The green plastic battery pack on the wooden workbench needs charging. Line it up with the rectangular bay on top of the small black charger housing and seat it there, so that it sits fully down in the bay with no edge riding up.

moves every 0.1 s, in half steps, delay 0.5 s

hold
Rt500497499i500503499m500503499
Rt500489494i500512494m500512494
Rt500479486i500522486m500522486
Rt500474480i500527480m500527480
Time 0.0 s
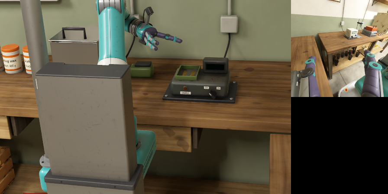C524 R513623644570522432434486426106t500437622i510562623m490562623e471582623

Rt500479482i500522482m500522482
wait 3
R499500502i500500501m500500501
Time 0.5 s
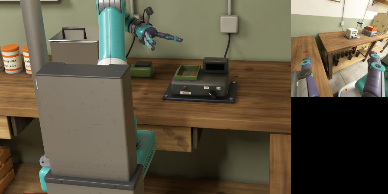C524 R513623644570522432434486426106t500423615i510576616m490576616e471582623

R498502512498494503500t500509508i500491508m500491508
R494504524498486508500t500512511i500487510m500487510
R487508543498478512500t500504505i500497503m500497503
R484514562497468517500t500494494i500498502m500498502
R478520580495460522500t500499498i500497502m500497502
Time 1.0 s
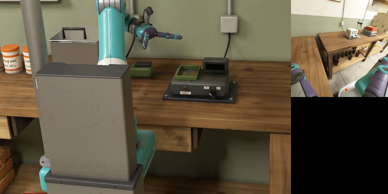C524 R513623644570522432434486426106t500407600i510593601m490593601e471582623

R474524591494452527500i500495503m500495503
R472526595495450529500
R471530596496448532500t500503502i500495504m500495504
R474532596496448532500t500517510i500483509m500483509
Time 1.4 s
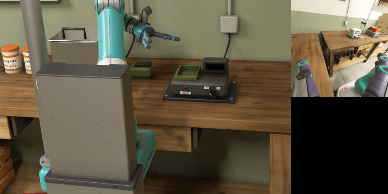C524 R512624649575525439441482421106t500419612i510583610m490583610e469582624

R474532596496450532500t500504503i500497502m500497502
R474534596493450533500t500498499i500503497m500503497
R475534594493450533500t500492495i500509494m500509494
R479536591495450534500
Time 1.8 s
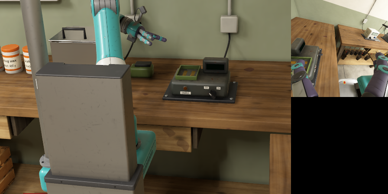C524 R507629668585537463473470408106t500418610i510581612m490581612e465584628

R480538590495450534500
R481540588496448532500
R481542588496448532500
R482546586499448531500
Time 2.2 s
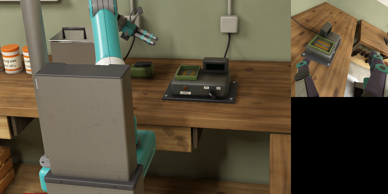C524 R501636688583556491514464408106t500424614i510574616m490574616e463586631

R486550586501448531500
R487552584502448529500
R488556583506448526500
R492558576508452523500
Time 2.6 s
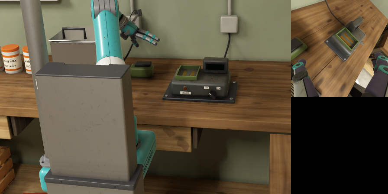C524 R496644708566573515553468421106t500419611i510580612m490580612e465589635

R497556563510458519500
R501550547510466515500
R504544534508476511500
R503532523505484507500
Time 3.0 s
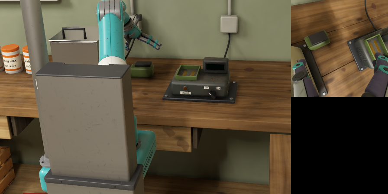C524 R492655726540585533583481447106t500419611i510580612m490580612e469596642

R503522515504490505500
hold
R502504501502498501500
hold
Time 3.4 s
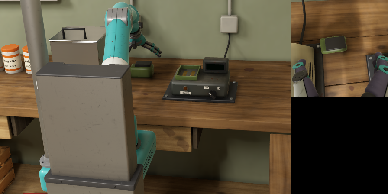C524 R490666740516587547597496474106t500419611i510580612m490580612e474604649

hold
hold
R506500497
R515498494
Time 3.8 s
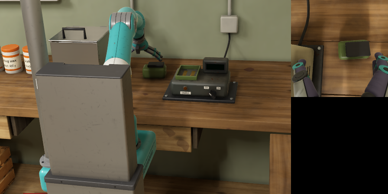C524 R490671743509586550598500482106t500419611i510580612m490580612e477608651

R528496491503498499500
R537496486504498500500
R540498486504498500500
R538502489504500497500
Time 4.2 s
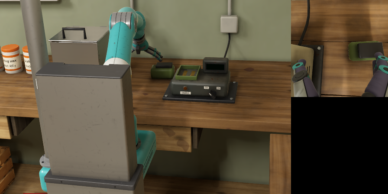C524 R490671743509586550598500482106t500419611i510580612m490580612e477607651

R526504494
R516506495503500499500
hold
hold
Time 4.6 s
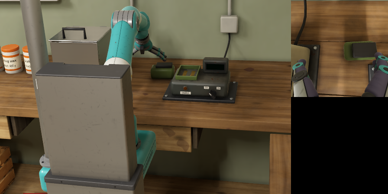C524 R495671741508585552599500483106t500419611i510580612m490580612e479605649

hold
R506504501t500505503i500496503m500496503
R518508501t500506504i500495504m500495504
R530516503497500501500
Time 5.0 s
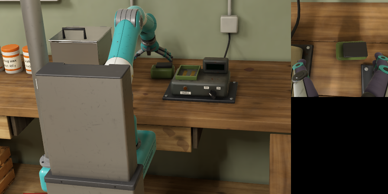C524 R501672740509584554599500484106t500419611i510580612m490580612e482604648

R539522508t500504503i500495504m500495504
R538530514t500503503i500495504m500495504
R531534518t500503503i500495504m500495504
R518534517t500504503i500494504m500494504
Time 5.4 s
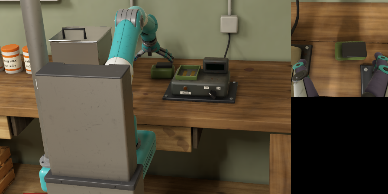C524 R502672740509584554599500484106t500421612i510579613m490579613e483604648

R507530516t500508504i500493504m500493504
R503520511500500500500t500508504i500492504m500492504
R502512508i500493503m500493503
R502506505i500493502m500493502
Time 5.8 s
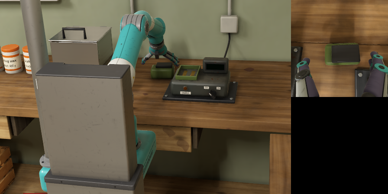C524 R510677742509584553599500484106t500426616i510573617m490573617e487610651

hold
Rt500502501i500494500m500494500
Rt500503501i500495500m500495500
Rt500503501i500495500m500495500
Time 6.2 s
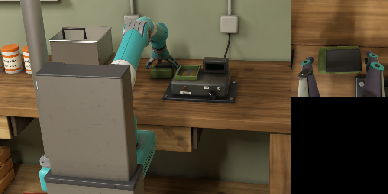C524 R511683745509585553599500484106t500433620i510566622m490566622e488617654

Rt500506501i500495500m500495500
Rt500505500i500495500m500495500
Rt500505500i500501500m500501500
Rt500506502i500494501m500494501
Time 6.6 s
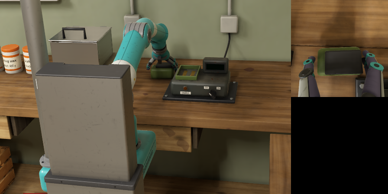C524 R511683745509584553599500484106t500436621i510558623m490558623e488618654

Rt500521505i500482503m500482503
R501500498t500535503i500469501m500469501
Rt500540501i500467500m500467500
Rt500540499i500466499m500466499
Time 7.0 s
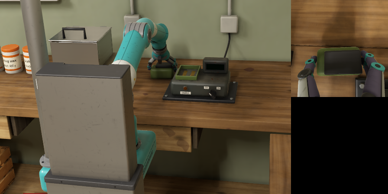C524 R511683745509584553599500484099t500441622i510554623m490554623e488618654

R500500500
R500494500500504500500
R500486500500508500500t500539500
R500474500500514500500
R498462499499520502500
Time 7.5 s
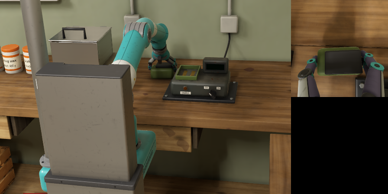C524 R511683745508584553599500484094t500444623i510553623m490553623e488618654

R497452498499526502500
R497448494500532500500
R499444490501536498500
R499446486501536498500
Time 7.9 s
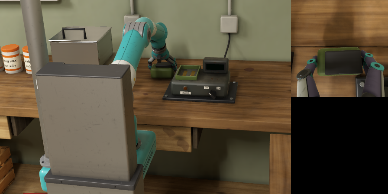C524 R511682745511585552598500480094t500444623i510553623m490553623e488617654

R503448483501536498500
R505450480500536500500
R509454475500538500500
R514460471501538498500
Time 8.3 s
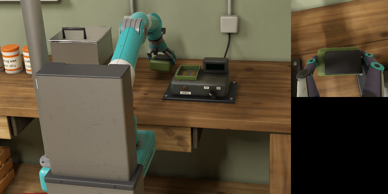C524 R511673744520585549592501460094t500444623i510553623m490553623e485614653

R519466465501536498500
R521472462500536500500
R523478458497536501500
R526482457498536499500
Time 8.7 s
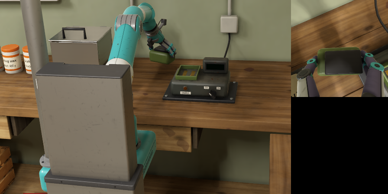C524 R512662740533584542578501438094t500444623i510553623m490553623e481610652

R527486456500536500500
R528488454500536500500
R528490454497536501500
R528494454497536501500
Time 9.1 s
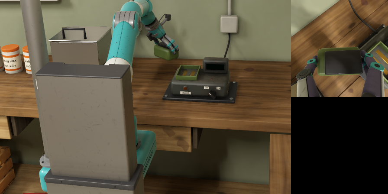C524 R517656733543584532559501419094t500444623i510553623m490553623e480607650

R528496454500538500500
R526496453500538500500
R526500453500536500500
R527504456500536500500
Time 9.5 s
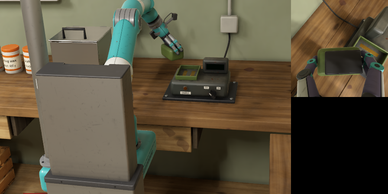C524 R523653724550584520536501407094t500444623i510553623m490553623e481604648

R526508457500534500500
R523512463498530499500
R519512470498526499500
R513512477500520500500
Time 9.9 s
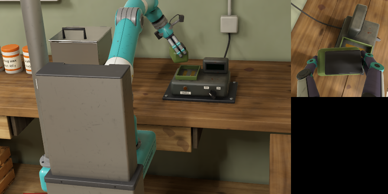C524 R529653714553584506509501400094t500444623i510553623m490553623e483603647

R509508484500514500500
R504504489500510500500
R501502494
hold
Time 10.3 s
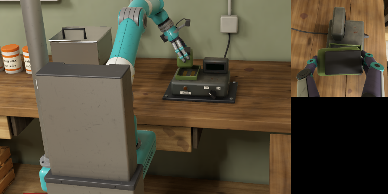C524 R534655705553584493486500401094t500444623i510553623m490553623e485603646

hold
R500496500
hold
R500498500
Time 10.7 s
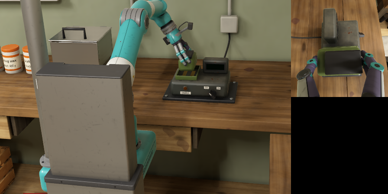C524 R536657702552584488476501403094t500444623i510553623m490553623e487604646

R499502497
R500506496500502500500
R500508496
R499510497
R499510497
R501508498
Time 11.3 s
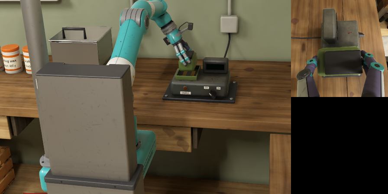C524 R536658702552584488476501403094t500444623i510553623m490553623e487604646

R500508500
R498510499
R498510499
R500508500502500501500
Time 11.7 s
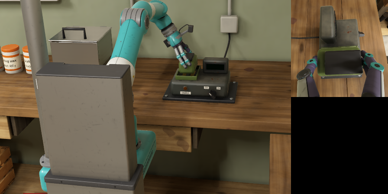C524 R536660701552584487475500403094t500444623i510553623m490553623e487604646

R500510500
R498510499
R498510499
R498508499
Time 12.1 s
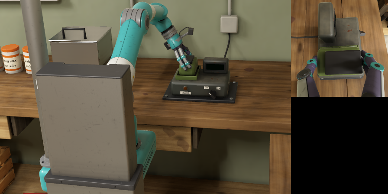C524 R536662701552584487475500403094t500444623i510553623m490553623e487604646

R500510500
R500498500
hold
hold
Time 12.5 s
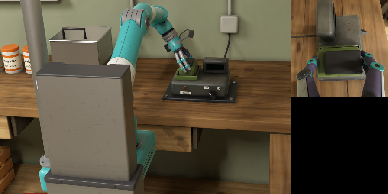C524 R536665701552584488475501403094t500444623i510553623m490553623e487604646

hold
hold
hold
Rt500522503i500481502m500481502
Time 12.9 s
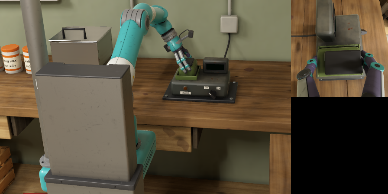C524 R536665701552585487475501403094t500444623i510553623m490553623e487604647

R500498500t500502500i500498500m500498500
Rt500499500i500501500m500501500
R500494500t500498500i500502500m500502500
R497490501t500497501i500503501m500503501
R495484502t500494500i500507500m500507500
R489470503t500486495i500515496m500515496
R485452503501500498500t500480488i500521489m500521489
R476434505t500481487i500521488m500521488
R471424507504498497500
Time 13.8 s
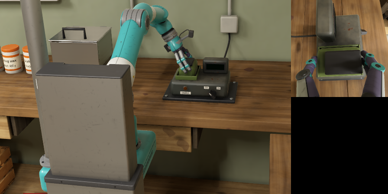C524 R536664701552585487475501403099t500442622i510555623m490555623e487604647

R470430508504498497500i500508494
R474440506504498497500
R479458504504498497500
R487472502m500500499
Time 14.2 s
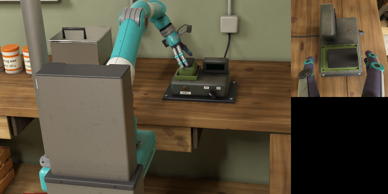C524 R534658702552584488475501403106t500429619i510568620m490568620e486603646

R495486502
hold
hold
hold
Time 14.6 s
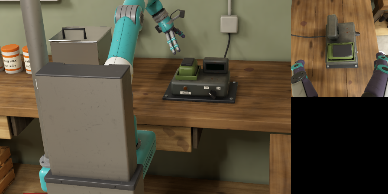C524 R528643703554584491477504403106t500417609i510582611m490582611e482600644

hold
hold
hold
hold
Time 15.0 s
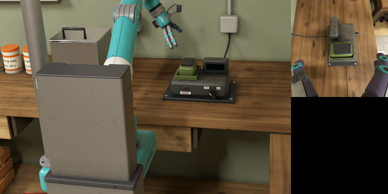C524 R527640704555583492477506403106t500416609i510582610m490582611e481599644

hold
hold
hold
hold
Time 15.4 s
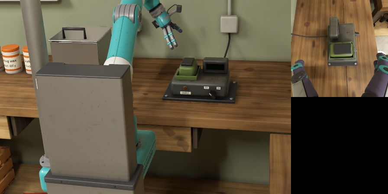C524 R527640704555583492477506403106t500416609i510582610m490581611e481599644

hold
hold
hold
hold
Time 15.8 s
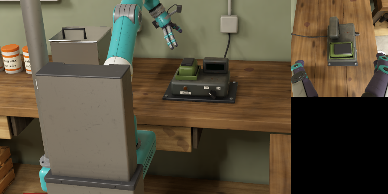C524 R527640703555583492477506403106t500416609i510582610m490581611e481599644

done
